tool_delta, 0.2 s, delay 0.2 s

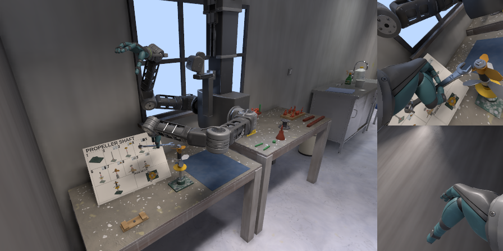R -259 65 925, -31 58 -76, -33 -81 -48, 96, tips 15 -12 123, 21 106 124, 4 106 125, -13 107 122. L -196 561 1075, -2 100 9, 9 9 -99, 4, tips 18 -33 107, 18 -59 109, 6 -44 68, -10 -41 60. Base. Camera 851, -1 37 93, 100 3 0

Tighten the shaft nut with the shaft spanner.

R500500500 L503499503499500503496t500497498i501506497m500500500r500500500 B500500500
